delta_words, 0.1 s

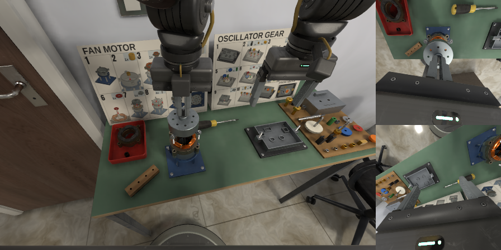R 215 258 294, 0 100 0, -100 0 0, 98. L -11 267 270, 0 100 0, 100 0 -3, 7. Base. Head 0 50. Camera 510, 0 77 64, 100 0 0

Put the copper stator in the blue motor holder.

R right 0 L left 1 down 1 close 7 B500500500
